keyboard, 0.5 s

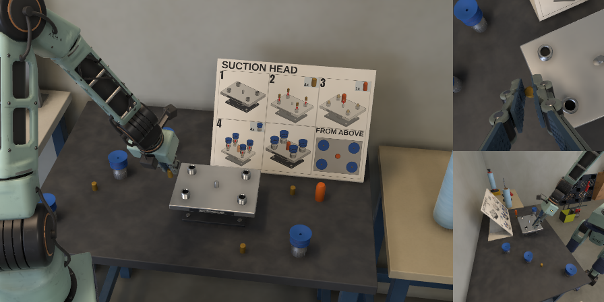R -138 971 1103, 15 86 49, 96 0 -29, 12. Base. Camera 1930, 0 64 77, 100 0 0

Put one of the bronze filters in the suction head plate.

> d32 f1 s40 e2 x12
